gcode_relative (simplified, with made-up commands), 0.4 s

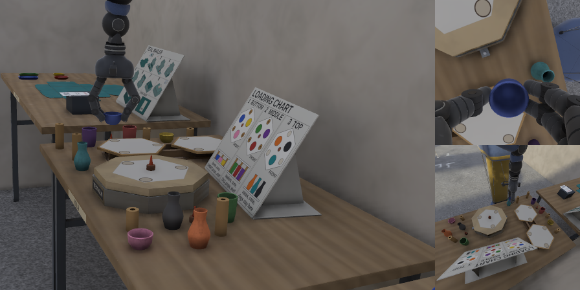R 585 -155 171, 0 1 -100, -93 37 1, 42, tips 0 -33 176, 15 32 177, -15 32 178. Base. Camera 152 -1707 507, 44 86 -25, 90 -44 7

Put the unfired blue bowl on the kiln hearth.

G91 G1 X38.3 Y-84.5 Z-3.0 A0.0 B0.0 C-0.5 S27.0
